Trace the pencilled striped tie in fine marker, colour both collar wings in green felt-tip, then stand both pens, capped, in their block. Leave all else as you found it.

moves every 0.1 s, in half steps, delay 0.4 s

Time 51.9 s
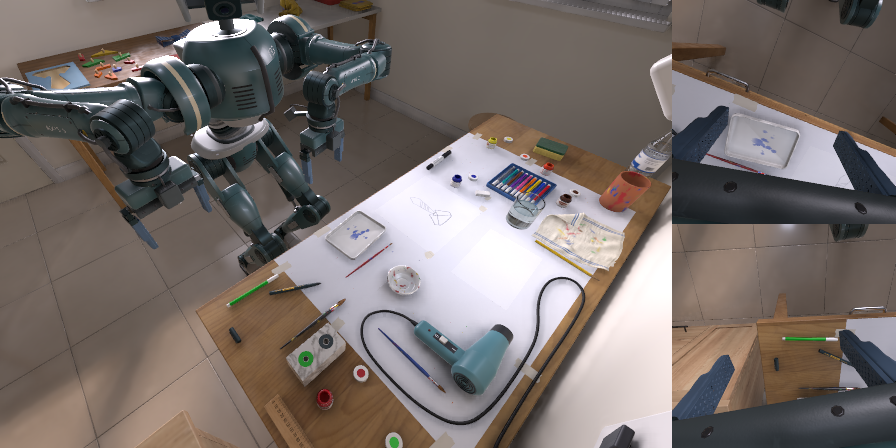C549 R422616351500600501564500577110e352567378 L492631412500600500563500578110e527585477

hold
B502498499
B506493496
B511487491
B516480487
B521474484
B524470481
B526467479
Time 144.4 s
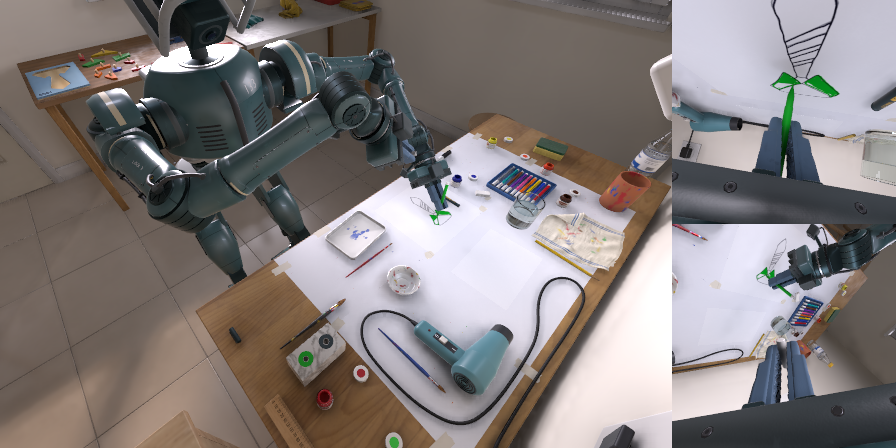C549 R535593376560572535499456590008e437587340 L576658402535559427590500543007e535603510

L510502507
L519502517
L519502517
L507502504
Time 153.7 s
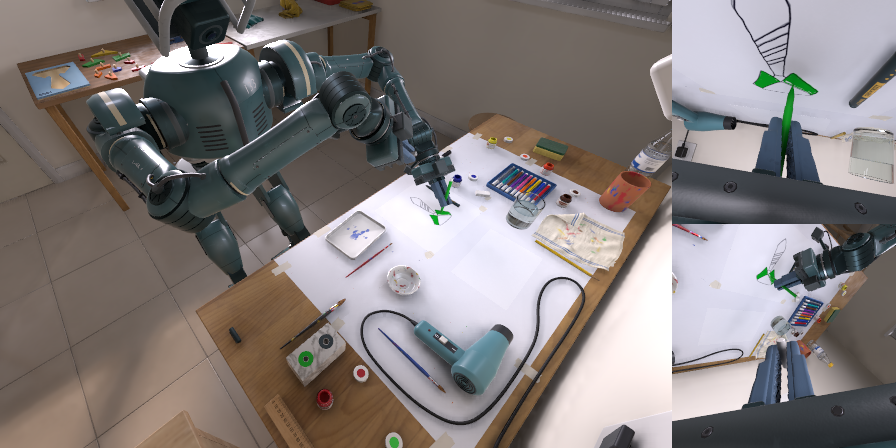C549 R535593376560572535499456590008e437587340 L580658406535559427590500543007e534602512

L492502500
hold
L499502499
L504502499
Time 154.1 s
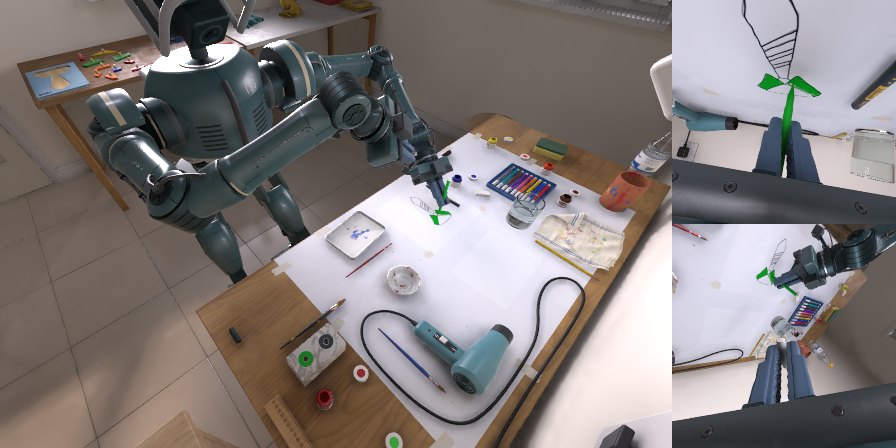C549 R535593376560572535499456590008e437587340 L578658406535559427590500543007e534601513

L509502497
L513502499
L516502499
L520502501
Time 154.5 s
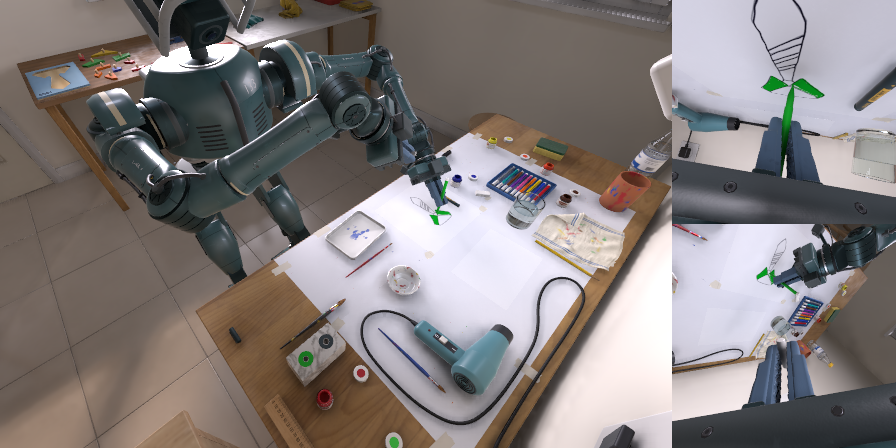C549 R535593376560572535499456590008e437587340 L577658406535559427590500543007e534601513

L523502501
L523502501
L521502502
L520502501
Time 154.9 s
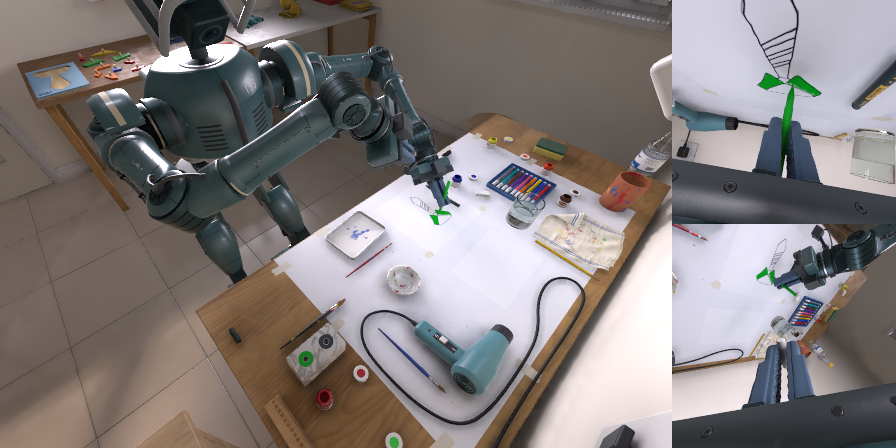C549 R535593376560572535499456590008e437587340 L579658406535559427590500543007e534601512

L517502500
L514502500
L511502500
hold
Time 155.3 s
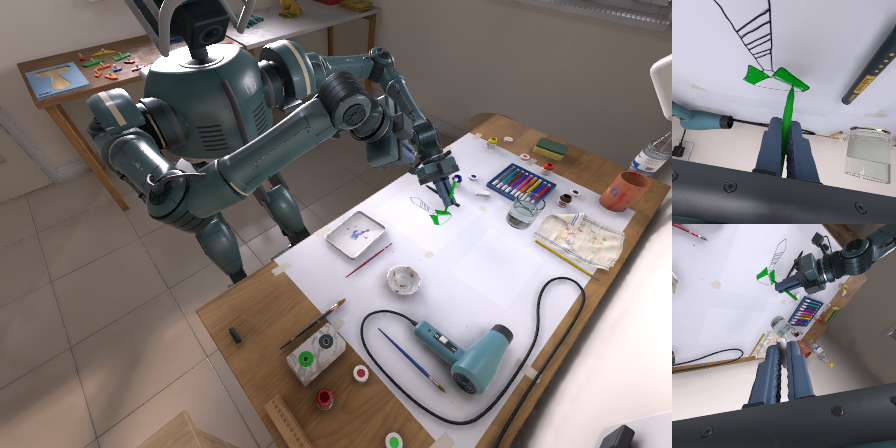C549 R535593376560572535499456590008e437587340 L583658406535559427590500543007e535602511

L503502497
L499502499
L496502498
L490502498
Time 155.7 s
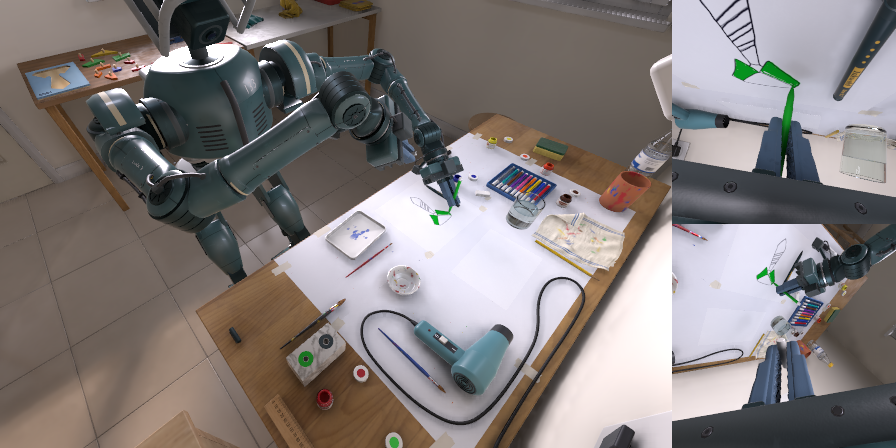C549 R535593376560572535499456590008e437587340 L586658406535559427590500543007e535603510

L484502498
L480502499
L479502498
L479502498
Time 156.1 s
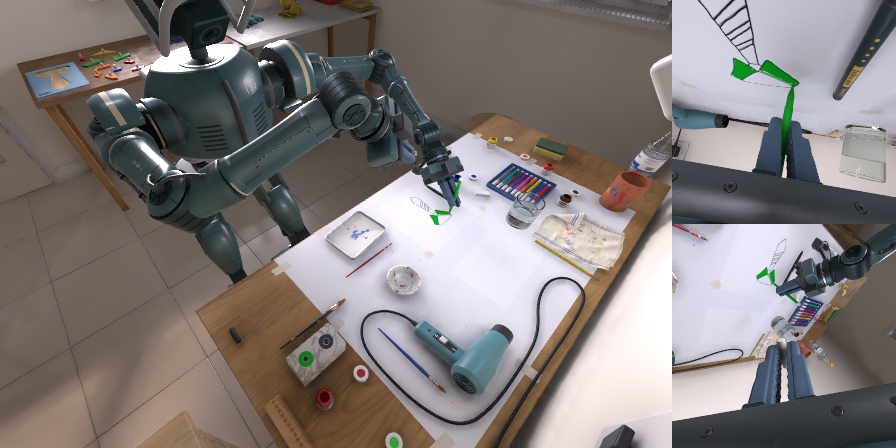C549 R535593376560572535499456590008e437587340 L586658406535559427590500543007e535603510

L479502498
L480502499
L483502500
L486502500
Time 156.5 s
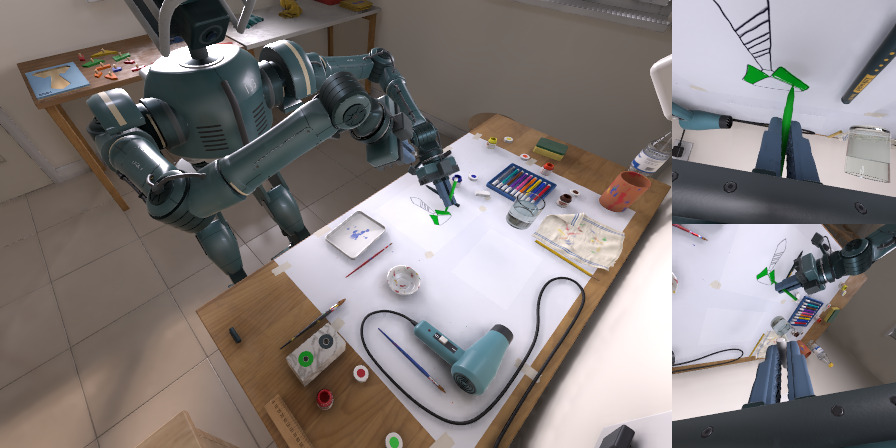C549 R535593376560572535499456590008e437587340 L582658406535559427590499543007e535602511

L489502497
hold
L497502494
L502502496
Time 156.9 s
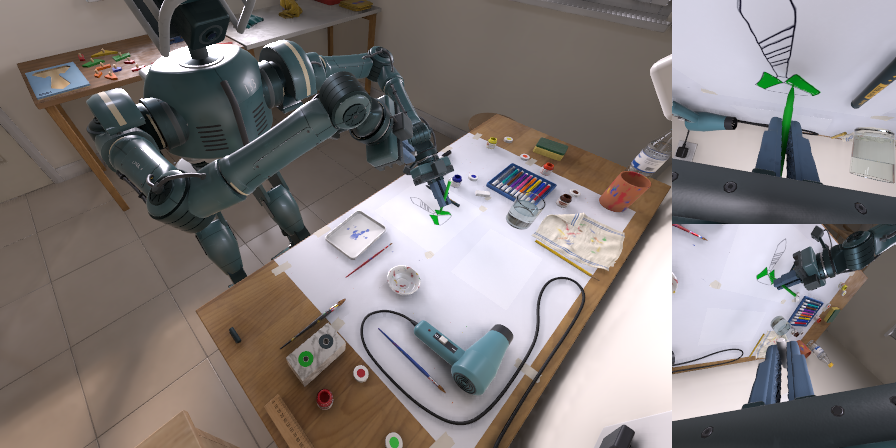C549 R535593376560572535499456590008e437587340 L578658406535559427590499543007e534602512

L506502497
L511502500
L516502499
L520502501
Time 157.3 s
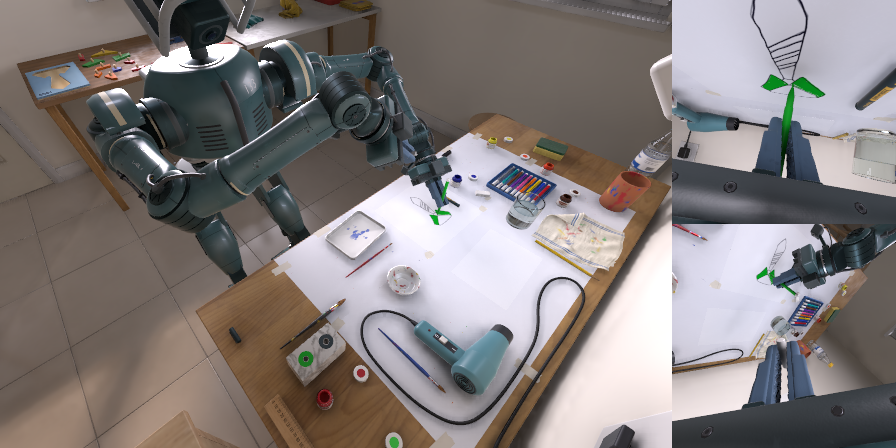C549 R535593376560572535499456590008e437587340 L577658405535559427590500543007e534602512

L523502501
L523502501
L523502501
L521502499
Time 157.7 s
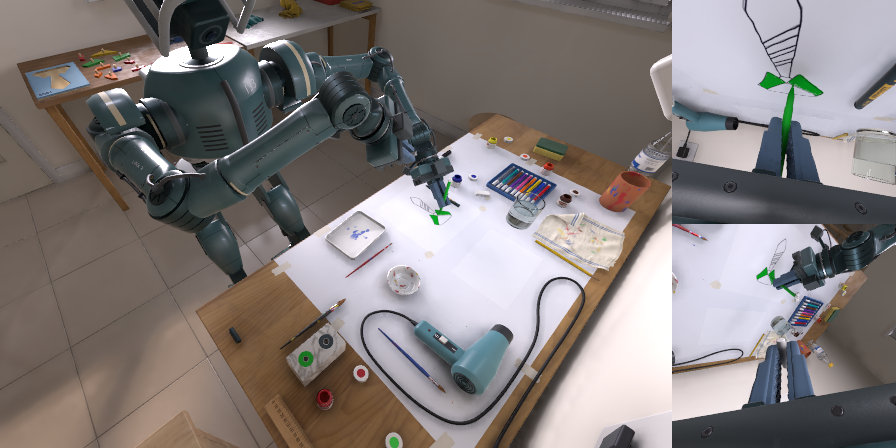C549 R535593376560572535499456590008e437587340 L579658405535559427590500543007e534602512

L517502500e506496492
L514502500
L511502500
L506498500
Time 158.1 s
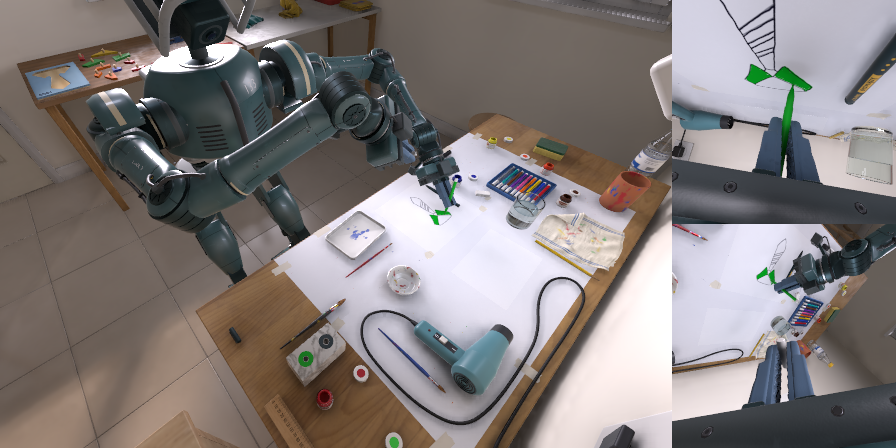C549 R535593376560572535499456590008e437587340 L583658405535559427590500543007e535603511

L503494500
L500486500
L491482503
L476480506
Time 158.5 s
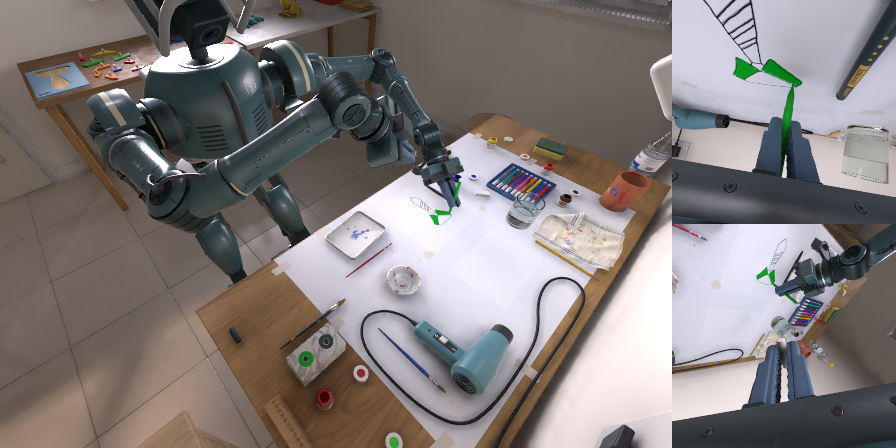C549 R535593376560572535499456590008e437587340 L586658405535559427590500543007e536602510

L463478510
L462480512
L466486510
L473492506
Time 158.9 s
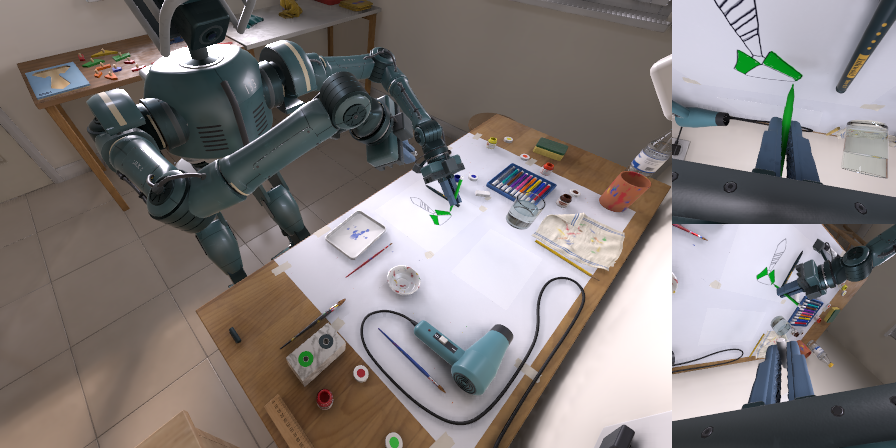C549 R535593376560572535499456590008e437587340 L585656406535559427590500543007e535601510

L482494504
L491498503
hold
hold
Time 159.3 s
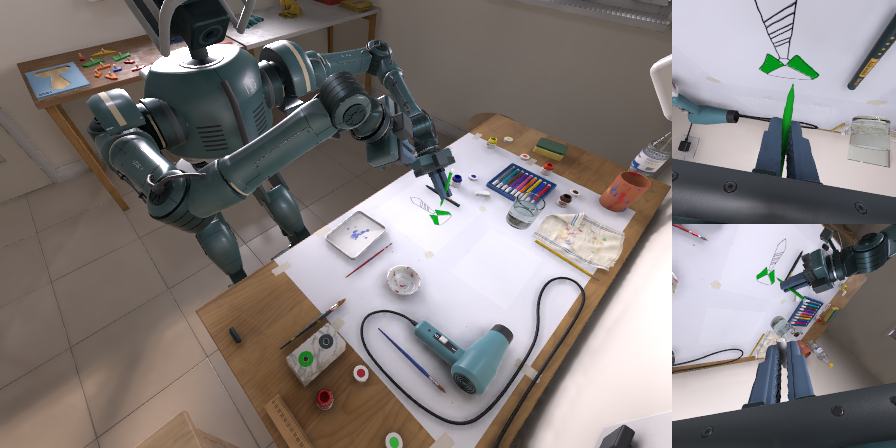C549 R535593376560572535499456590008e437587340 L578652408535559427590500544007e533597515

hold
L503510494
L506520489
L507526485
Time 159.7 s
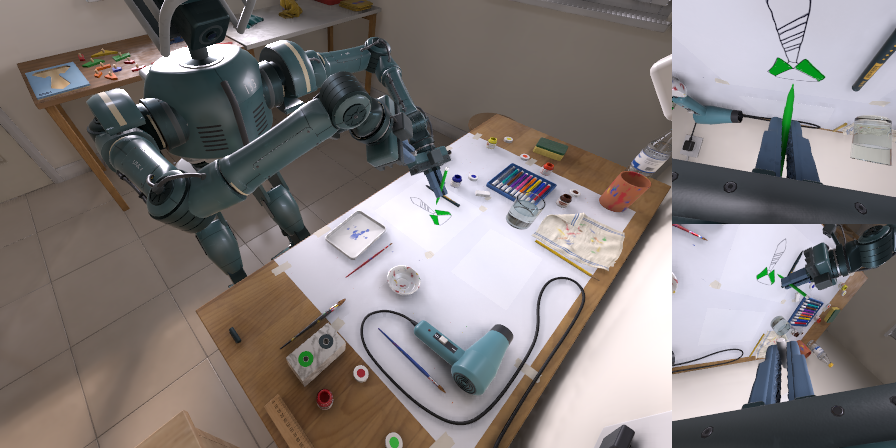C549 R535593376560572535499456590008e437587340 L575651408535559427590500543007e532596516

L507524485
L507518487
L503512492
L502508496
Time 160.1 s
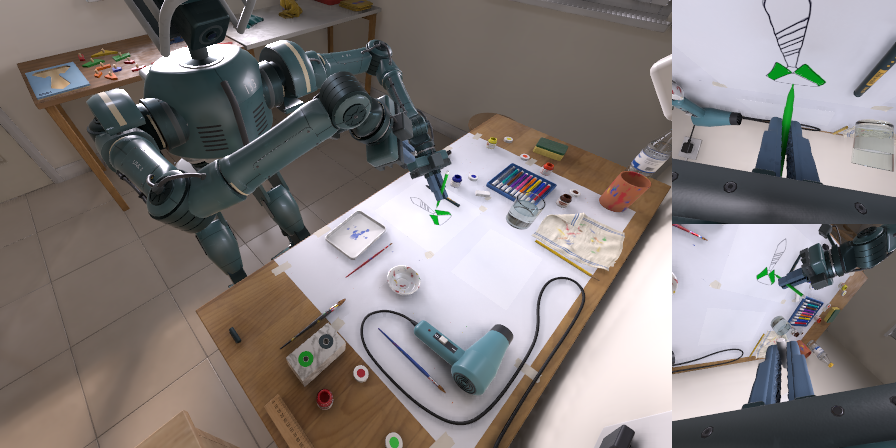C549 R535593376560572535499456590008e437587340 L576654407535559427590500543007e533598515

L500506500
L500504500
hold
L503502500
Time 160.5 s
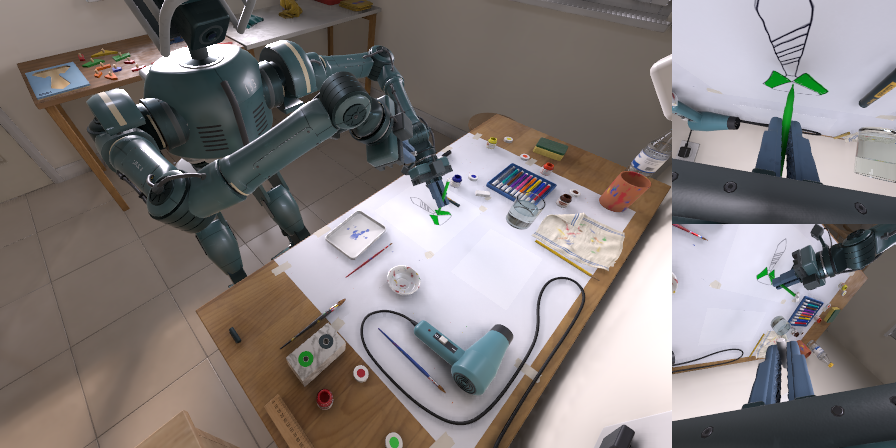C549 R535593376560572535499456590008e437587340 L577658405535559427590500543007e535601512

L507502502
L511502500
L514502500
L517502500
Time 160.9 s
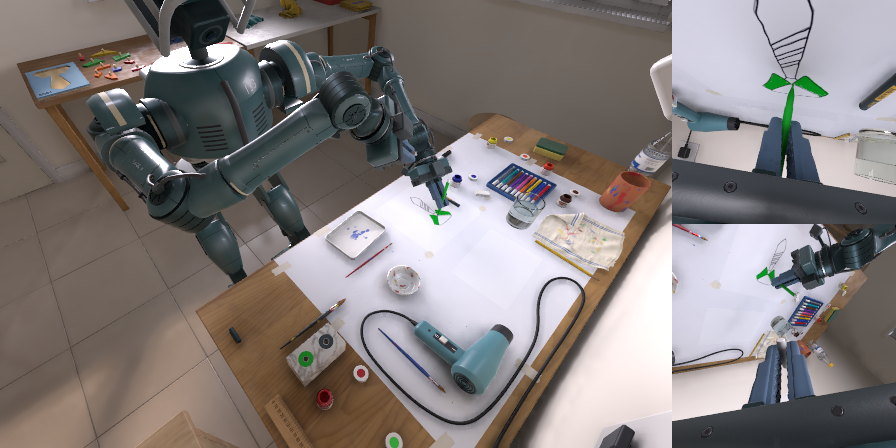C549 R535593376560572535499456590008e437587340 L577658404535559427590500543007e535601512

L520502501
L523502501
L521502502
L518502502
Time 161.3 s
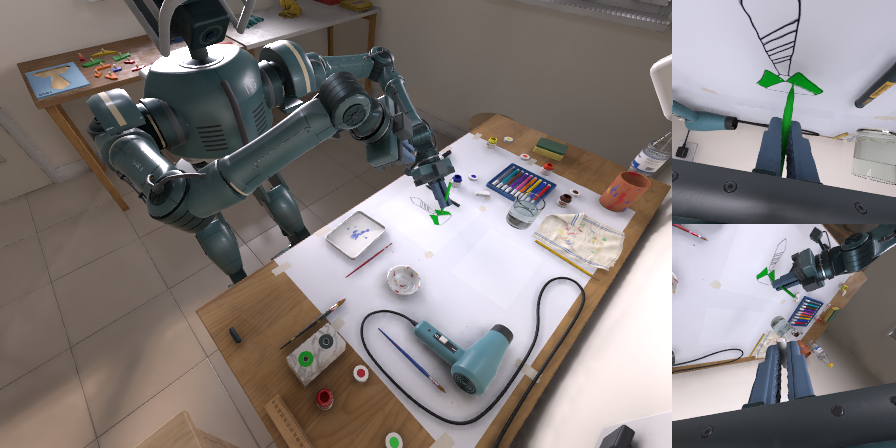C549 R535593376560572535499456590008e437587340 L579658405535559427590500543007e535602511

L516502499
L513502499
L508502500
L506498500
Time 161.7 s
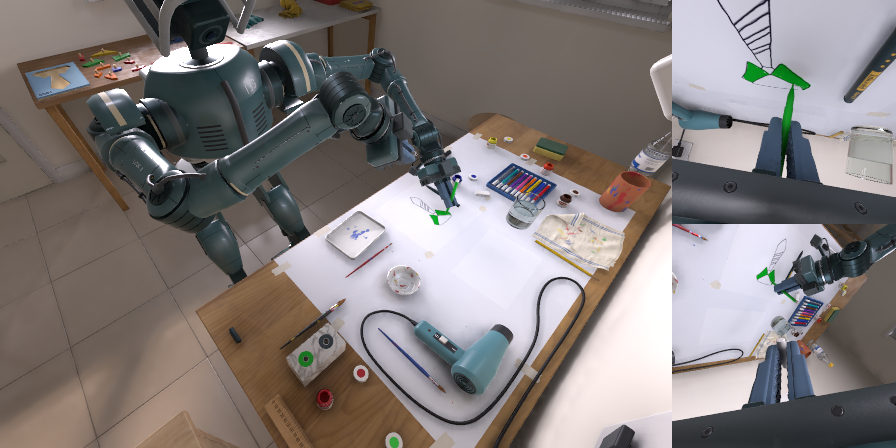C549 R535593376560572535499456590008e437587340 L584658405535559427590500543007e535602510

L503494500
L499488501
L491482503
L477478508
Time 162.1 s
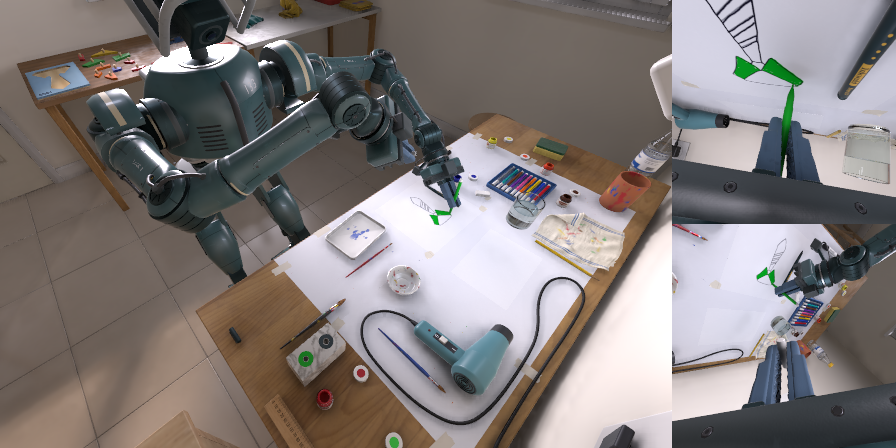C549 R535593376560572535499456590008e437587340 L586658405535559427590500543007e536602509

L464478512
L460482513
L463486513
L473490509
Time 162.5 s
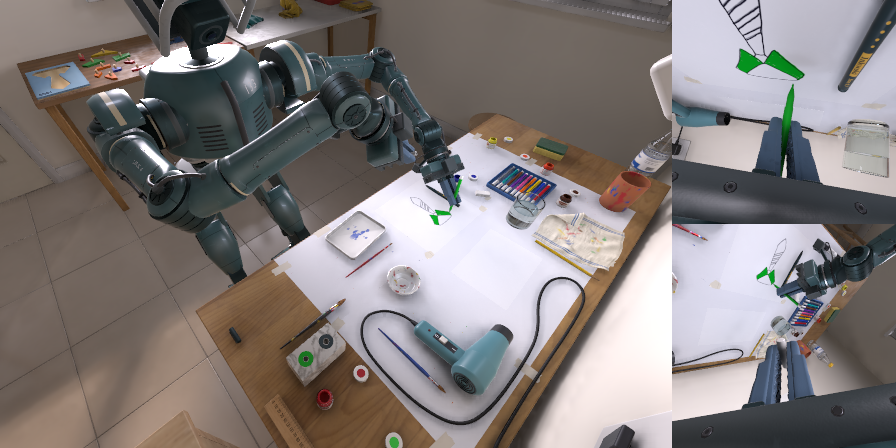C549 R535593376560572535499456590008e437587340 L585655405535559427590500543007e535602510

L483494505
L491498503
L497500500
hold
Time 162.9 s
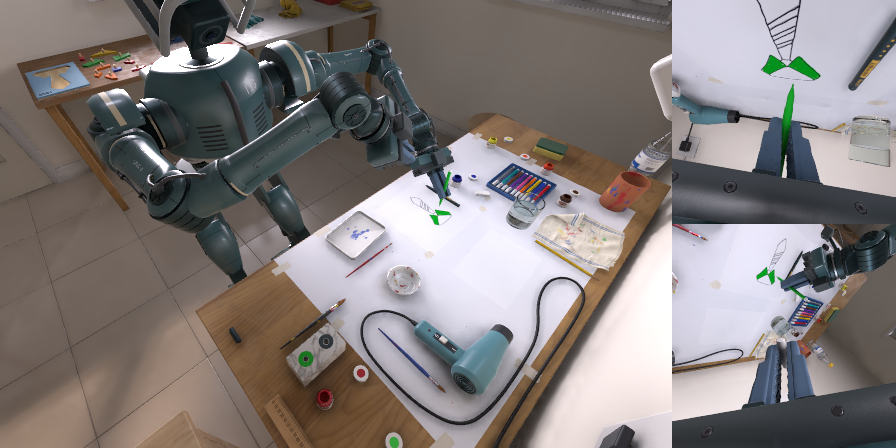C549 R535593376560572535499456590008e437587340 L577651408535559427590500544007e533597515

hold
L497492494501504507500
L493480487502508514500
L488462476505510523500
L483444464506514530500
